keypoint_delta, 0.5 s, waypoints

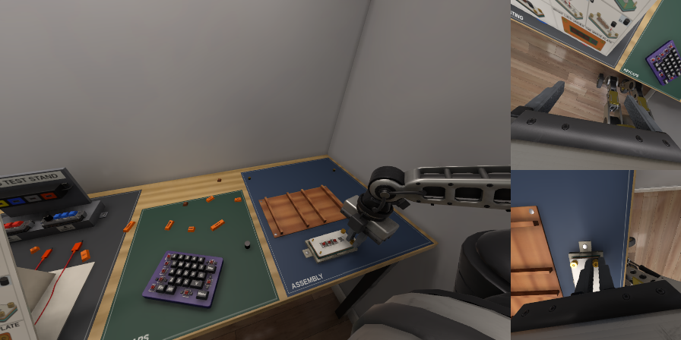R 279 442 277, 0 100 0, 44 0 -90, 11. L -398 220 -13, 0 100 0, 88 0 48, 110. Base. Head -29 36. Camera 1301, 0 58 81, 100 0 0

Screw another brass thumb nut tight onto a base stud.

R500500500522500517478500482 L500500500 B500500500 E500500
